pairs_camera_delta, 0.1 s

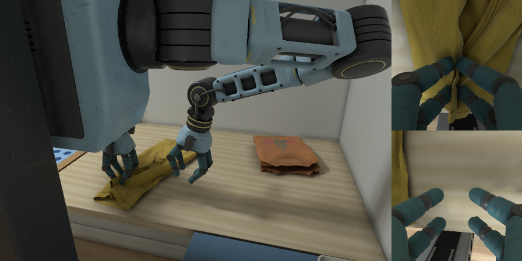R -22 107 741, -21 87 45, 90 35 -26, 25, tips 18 -21 131, 19 21 131, -19 21 131, -19 -21 131. L -206 129 800, 2 93 38, 96 8 -25, 0, tips 18 6 132, 19 -8 133, -19 -8 133, -19 7 132. Base. Camera 465, -2 -93 -38

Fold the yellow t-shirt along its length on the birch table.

R: position x=+0 y=+0 z=+0 grip=+1 thumb thumb_x=+0 thumb_y=+0 thumb_z=+1 index index_x=+0 index_y=+0 index_z=+0 middle middle_x=+0 middle_y=+0 middle_z=+0 ring ring_x=+0 ring_y=-1 ring_z=+0 | L: position x=+2 y=+8 z=+4 thumb thumb_x=+0 thumb_y=-32 thumb_z=-23 index index_x=+0 index_y=+46 index_z=-39 middle middle_x=+0 middle_y=+44 middle_z=-38 ring ring_x=+0 ring_y=-43 ring_z=-38 | base forward=+0 left=+0 turn_left=+0.0
